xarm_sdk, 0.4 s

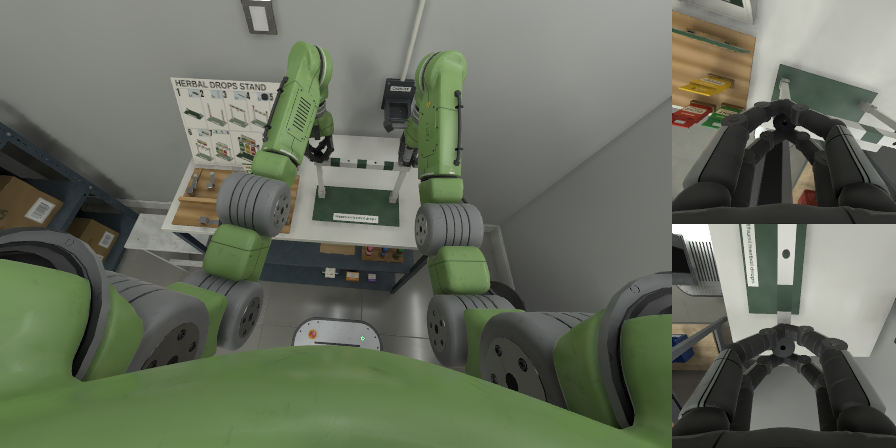R 594 -168 229, 0 -1 -100, 100 4 0, 0, tips 19 -2 145, 18 4 145, -18 5 145, -18 -6 146. L 598 94 228, 0 0 -100, 23 -97 0, 0, tips 20 2 145, 18 -4 146, -18 -1 145, -18 5 147. Base. Head 4 63. Camera 97 4 790, 44 3 -90, 7 -100 0
right.set_servo_cartesian([593.7, -167.8, 229.2, 179.9, 0.3, 92.2])
right.set_gripper_position(0)
right.move_thumb(19.0, -2.2, 144.8)
right.move_index(18.4, 3.6, 144.7)
right.move_middle(-18.4, 4.6, 145.0)
right.move_ring(-18.4, -5.8, 145.7)
left.set_servo_cartesian([598.2, 93.8, 228.5, 179.9, 0.2, 13.4])
left.set_gripper_position(0)
left.move_thumb(19.6, 1.8, 144.7)
left.move_index(18.4, -4.4, 146.0)
left.move_middle(-18.4, -1.3, 145.0)
left.move_ring(-18.4, 5.2, 146.9)
base.move(0.0, 0.0, 0.0)
head.move(4.2, 63.5)

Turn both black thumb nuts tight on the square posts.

right.set_servo_cartesian([594.2, -167.8, 229.8, 179.6, 0.1, 43.8])
right.move_thumb(17.9, 10.4, 137.8)
right.move_index(18.4, -15.9, 133.6)
right.move_middle(-18.4, -16.5, 133.0)
right.move_ring(-18.4, 17.2, 132.7)
left.set_servo_cartesian([598.2, 94.2, 226.5, 179.9, 0.0, -33.6])
left.move_thumb(18.6, -11.3, 137.4)
left.move_index(18.4, 18.3, 132.7)
left.move_middle(-18.4, 20.2, 132.4)
left.move_ring(-18.4, -19.9, 132.6)
